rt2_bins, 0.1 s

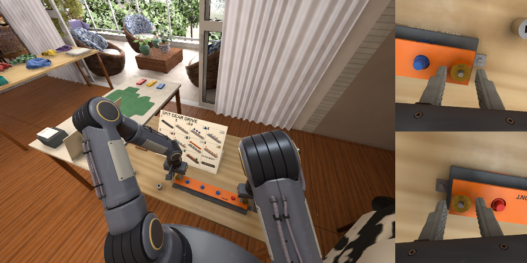R 384 -95 859, -1 0 -100, -25 97 0, 37. L 385 270 857, 0 0 -100, -8 100 0, 37. Base. Camera 49 30 1597, 66 24 -71, 35 -94 0

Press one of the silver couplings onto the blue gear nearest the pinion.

0 129 126 133 128 128 146 170 127 128 133 128 128 145 169 128 128 128
